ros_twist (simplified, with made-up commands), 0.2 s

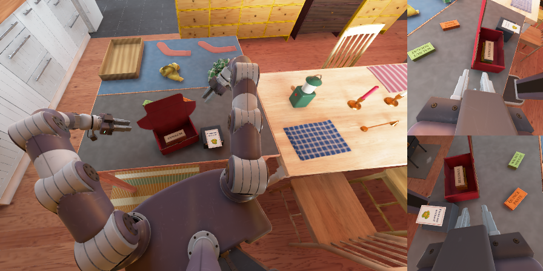R 547 -302 194, 2 68 -73, 100 0 3, 30. L 552 139 190, -1 -76 -65, -100 0 1, 29. Base. Camera -5 -37 847, 45 -20 -87, -42 -91 -1

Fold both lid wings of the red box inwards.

right_twist: {linear: {x: 0.091, y: 0.031, z: -0.008}, angular: {x: 0.33, y: 0.17, z: 0.06}}
right_gripper: {position: 0.030}
left_twist: {linear: {x: 0.000, y: 0.000, z: 0.000}, angular: {x: 0.00, y: 0.00, z: 0.00}}
left_gripper: {position: 0.029}
cmd_vel: {linear: {x: 0.000, y: 0.000}, angular: {z: 0.00}}
